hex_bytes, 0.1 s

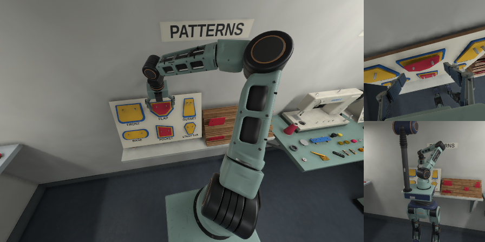R -120 472 539, -4 95 30, 98 -1 18, 115. Base. Head -10 48. Camera 771, 0 74 67, 100 0 0

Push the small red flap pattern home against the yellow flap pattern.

8008008008008008005DC800800800800800
